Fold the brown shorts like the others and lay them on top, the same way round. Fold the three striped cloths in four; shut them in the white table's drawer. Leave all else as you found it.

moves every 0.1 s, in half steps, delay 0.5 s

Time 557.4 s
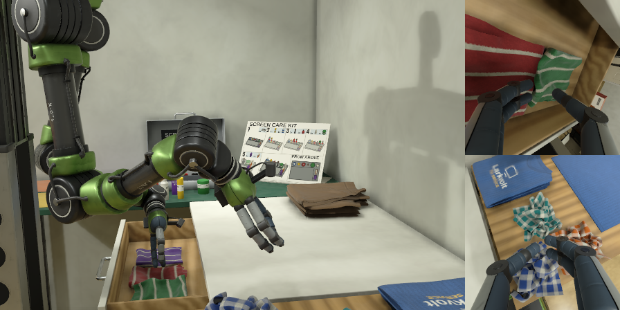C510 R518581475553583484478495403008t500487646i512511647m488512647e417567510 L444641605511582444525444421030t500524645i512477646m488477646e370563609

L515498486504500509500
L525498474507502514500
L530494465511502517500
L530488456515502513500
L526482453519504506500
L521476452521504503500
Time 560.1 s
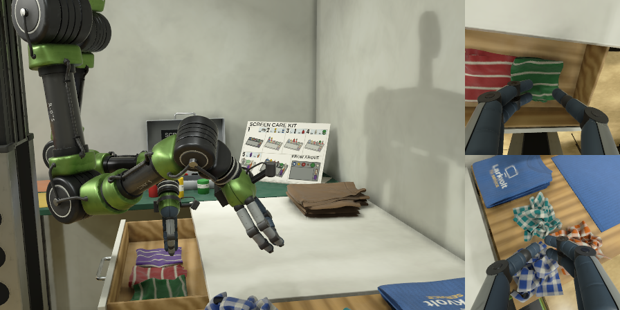C510 R518581475553583484478495403008t500487646i512511647m488512647e417567510 L456623582502599490514490402030t500524645i512477646m488477646e370564632

B440523499
B439523499
B440523499
B443522499
B449520499
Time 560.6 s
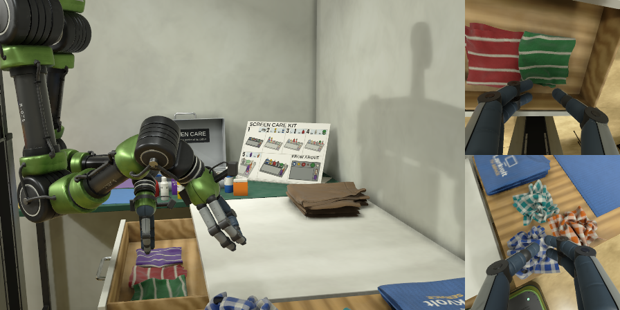C510 R497581479553583484478495403008t500487646i512511647m488512647e400567514 L435622586502599490514490402030t500524645i512477646m488477646e353564636

B457516499
B466513499
B477509499
B490504500
hold
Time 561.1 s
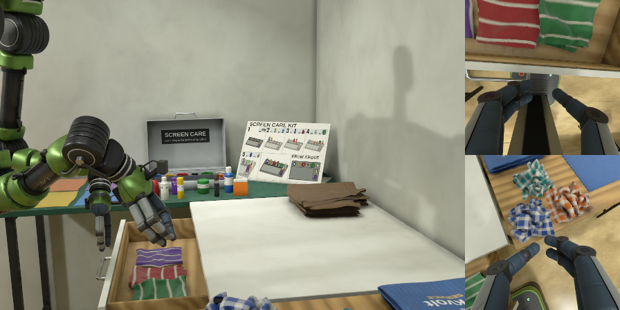C510 R464581486553583483478495403008t500487646i512511647m488512647e367567521 L402623593502599490514490401030t500524645i512477646m488477646e321564643

hold
hold
hold
hold
L493498504502506495500t500503500i500497500m500497500
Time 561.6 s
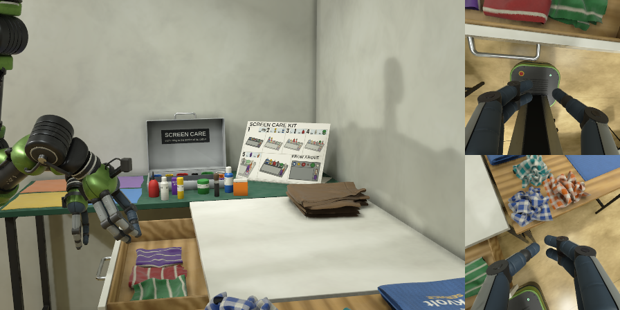C510 R449580489554583483477495403008t500487646i512511647m488512647e350567525 L388622597502599490513490401030t500524645i512477646m488477646e304564647

L496500504506512490500t500506500i500494500m500494500
L496500506512518483500
L496500509513524478500
L493502513516528474500
L491502513516530474500
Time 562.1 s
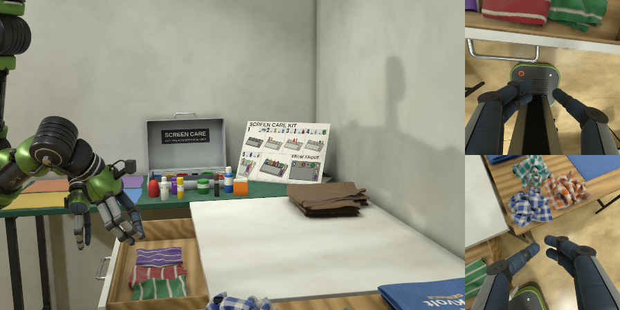C510 R451581489553583483477495403008t500487646i512511647m488512647e351567525 L389623596502599490513490401030t500524645i512477646m488477646e305564647

L489502514518530473500
L489502514518528473500
L491502513517528471500
L491504513518530473500
L491504513518530473500
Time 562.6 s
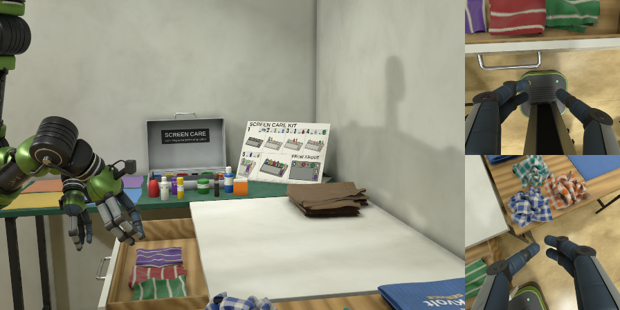C510 R451581489553583483477495403008t500487646i512511647m488512647e351567525 L389623598512599496500496400042t500530646i512471646m488471647e302563649

L489508514519528475500
L489508514521528476500
L490512516524528477500
L490514516524528477500
L490518516524526477500
